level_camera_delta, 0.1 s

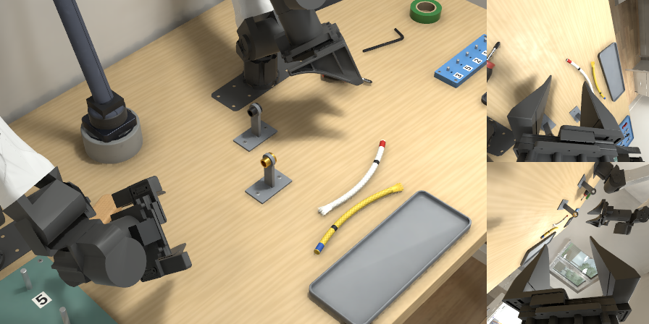R -138 854 750, 68 30 66, -34 -67 66, 75. L 151 835 1044, 42 84 -35, 2 -40 -92, 56. Camera 954, -3 70 71, 100 4 0

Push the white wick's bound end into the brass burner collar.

R500500500 L506492488496489513493
